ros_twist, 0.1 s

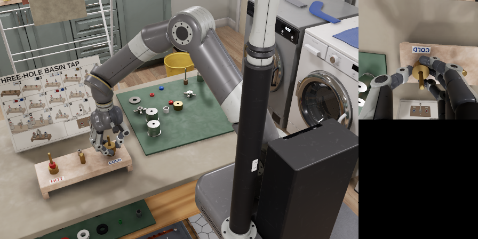R 540 306 99, 0 0 -100, 2 100 0, 33, tips 0 -24 175, 30 10 174, 0 33 179, -30 12 175. Base. Camera -552 558 1054, 71 -35 -61, -45 -89 -2

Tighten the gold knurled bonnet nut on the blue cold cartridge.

twist: {linear: {x: -0.006, y: 0.007, z: 0.000}, angular: {x: 0.01, y: 0.00, z: -2.05}}
gripper: {position: 0.018}
thumb: {thumb_x: 0.000, thumb_y: 0.000, thumb_z: 0.000}
index: {index_x: 0.000, index_y: 0.000, index_z: 0.000}
middle: {middle_x: 0.000, middle_y: 0.000, middle_z: 0.000}
ring: {ring_x: 0.000, ring_y: 0.013, ring_z: 0.007}
cmd_vel: {linear: {x: 0.000, y: 0.000}, angular: {z: 0.00}}
